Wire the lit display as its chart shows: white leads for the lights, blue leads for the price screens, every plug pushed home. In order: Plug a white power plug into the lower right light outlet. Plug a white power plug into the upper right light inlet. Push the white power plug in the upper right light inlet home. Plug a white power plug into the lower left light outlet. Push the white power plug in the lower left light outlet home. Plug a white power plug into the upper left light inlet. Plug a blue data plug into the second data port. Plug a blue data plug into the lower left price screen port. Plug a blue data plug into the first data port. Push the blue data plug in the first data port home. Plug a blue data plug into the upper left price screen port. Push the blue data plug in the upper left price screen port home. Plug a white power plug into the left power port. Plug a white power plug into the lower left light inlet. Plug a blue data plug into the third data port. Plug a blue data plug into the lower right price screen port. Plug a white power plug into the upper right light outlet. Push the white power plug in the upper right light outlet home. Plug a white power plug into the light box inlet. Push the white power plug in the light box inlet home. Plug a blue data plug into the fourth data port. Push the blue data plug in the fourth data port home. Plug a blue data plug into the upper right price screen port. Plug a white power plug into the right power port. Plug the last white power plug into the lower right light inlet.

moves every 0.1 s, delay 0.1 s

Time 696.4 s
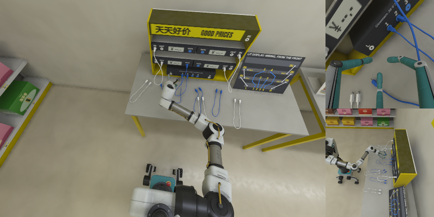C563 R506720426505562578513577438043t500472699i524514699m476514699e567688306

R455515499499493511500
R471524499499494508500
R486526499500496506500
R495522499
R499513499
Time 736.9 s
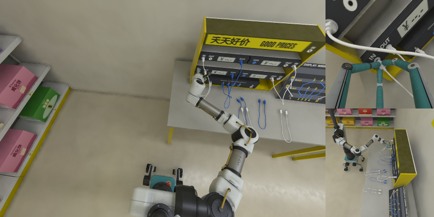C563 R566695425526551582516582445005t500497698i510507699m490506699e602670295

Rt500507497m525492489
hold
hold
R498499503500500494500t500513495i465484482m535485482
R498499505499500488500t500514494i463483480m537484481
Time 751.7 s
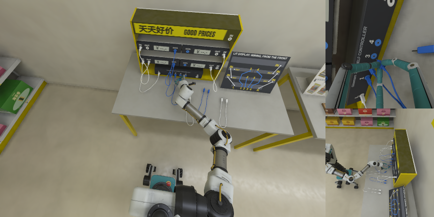C563 R534726437497554584472580447005t500496697i510505699m490505699e581696297

R501499506504501501500
R501499508504501501500
R500499508
R499498507
R499498505t500508497i474493489m525492489
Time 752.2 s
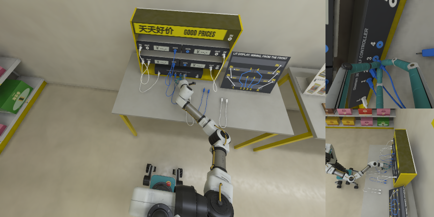C563 R535726441497551586470582451005t500496697i510505699m490505699e579697298

R500498504
R500498503
hold
Rt500507498m525492489
Rt500506498
hold
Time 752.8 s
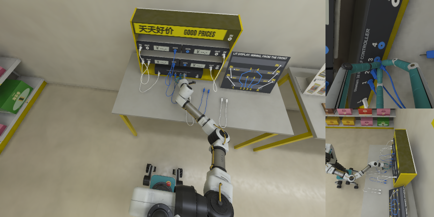C563 R535726442497551586470582451005t500496697i510506699m490506699e579696299

hold
R500499503t500513495i464486482m535486482
R501499504500500501500t500515494i462485480m538485480
R502499506501500506500i461485479
R503499506502500512500i462486480
R504500505503500516500t500513495i463486481m536486481
R505500506503500517500
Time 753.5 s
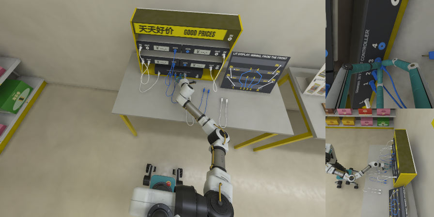C563 R535726444493550586463579451004t500498697i510507698m491507698e579697298

R505500506503500518500
R504500506503500518500
R504501505503501518500
R503501505503501517500t500510496
R502501504502500514500
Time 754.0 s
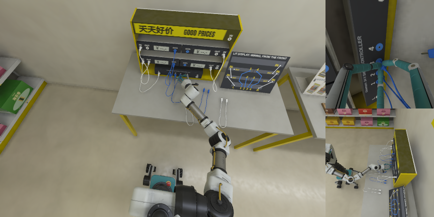C563 R536726445481543588444569454004t500499696i510508699m491508698e581701295

R500500502502500509500
R500500501501500505500t500509496i462485480m537485481
hold
hold
Rt500509497
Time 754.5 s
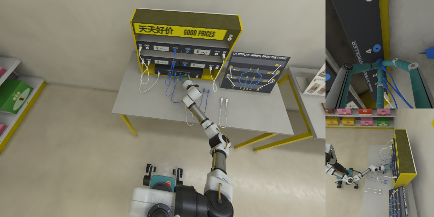C563 R536727445477540589437563455004t500499697i510507698m491508698e581703294

hold
Ri461486480
R499499501t500505498i479493492m520492492
R499499500t500500499i500500501m500500501
R498499499t500499500i501500500m499500500
R498499497t500499500i501500500m499501500
R498498493t500498500i501501499m499501499
R497497486t500498500m499502500
R496493475500499499500t500486501i507505500m493504500
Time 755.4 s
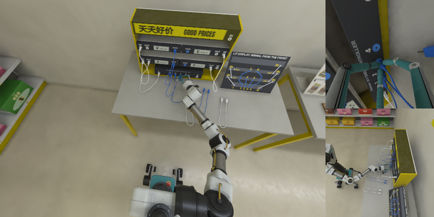C563 R536726443477540589437563455011t500495697i514508699m488509699e582704292

R494486463500497497500t500480502i513508500m487506500
R496480456500494493500t500483502i510505501m490504501
R500478454500491489500i504501500e540489479
R505483462500488486500t500497501i499499501e540480483
R511491474500487484500i499499500m500499500
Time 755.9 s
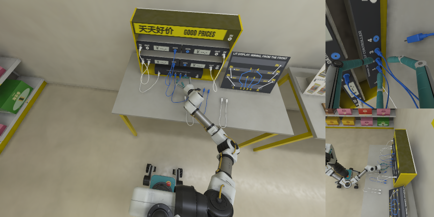C563 R535720426474542587448570450042t500474699i524514699m476515700e596703283

R515497485500486483500
R518500492500485482500
R518500494499485482500
R519500495499485482500
R519501495499486482500
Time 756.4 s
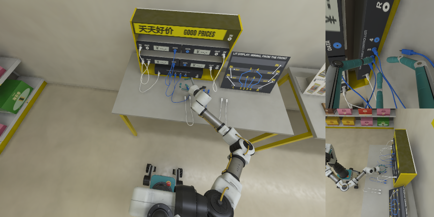C563 R542720422468550581479579443042t500473700i524513699m476514700e608688282

R520501494500486482500
R519502494500486483500
R518503494500485483500
R515507496499487484500
R510513497499488485500
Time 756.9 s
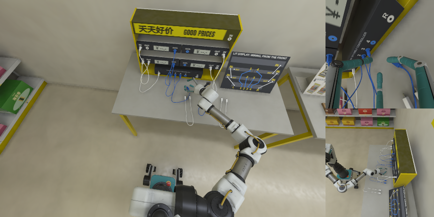C563 R550723420466558574511581442042t500473700i524513699m476514700e613675282

R505517498499491488500
R502518498500493491500
R499513499500496494500
R498508499500498497500
R498502499
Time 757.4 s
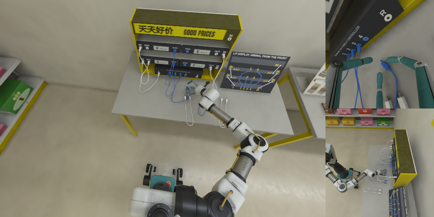C563 R552730419466563570527578443042t500473700i524513699m476514700e612674284

hold
hold
R498505499t500503500i498499500m503499500
R497510499t500506500i496498500m505497500
R497513499i496498500
R498511499t500506500i496498500m505497500
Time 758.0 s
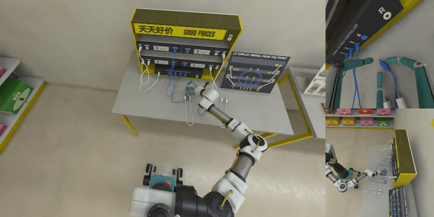C563 R551732419466563570527578443034t500478700i521512699m480512700e611675284

R499507499t500506500i496498500m505497500
R499505499t500506500i496498500m505497500
Rt500506500i496498500m505497500
R499502498t500506500i496498501m505497500
R499502498t500506500i496499501m505498500
